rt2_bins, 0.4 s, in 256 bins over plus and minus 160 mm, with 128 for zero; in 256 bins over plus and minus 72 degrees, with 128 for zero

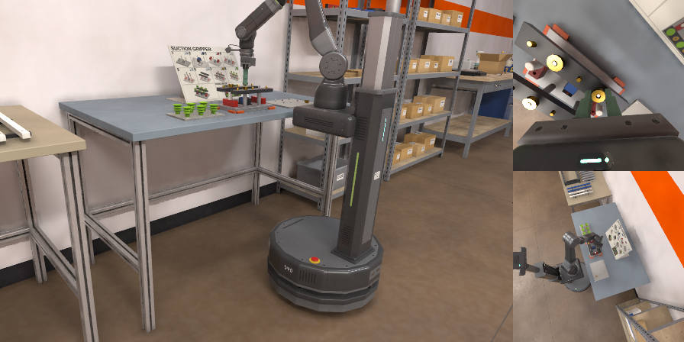R 450 154 966, 0 0 -100, 69 -72 0, 23. Base. Camera -880 1415 1153, 66 -68 -33, -70 -71 5

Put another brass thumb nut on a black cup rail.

0 128 128 128 128 128 128 166 128 128 128
